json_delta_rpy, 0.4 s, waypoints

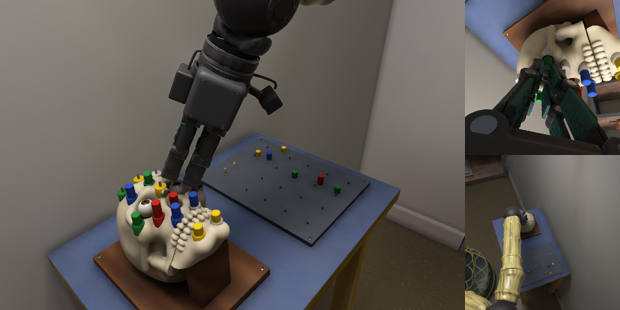R 587 98 161, 25 35 -90, -81 59 0, 10. Camera 240 244 414, 71 -46 -54, -57 -82 -5

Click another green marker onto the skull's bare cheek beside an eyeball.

{"arm": {"position": {"x": 0.2, "y": -0.1, "z": -0.2}, "grip": 0.23}}
